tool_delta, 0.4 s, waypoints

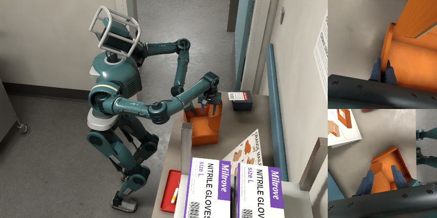R 195 1148 1234, -1 100 0, -99 -1 17, 44. L 153 1365 1471, 52 85 6, 12 -1 -99, 9. Base. Camera 1410, -2 67 74, 100 3 0

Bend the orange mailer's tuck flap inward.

R500500500 L503486502487500521491 B500500500
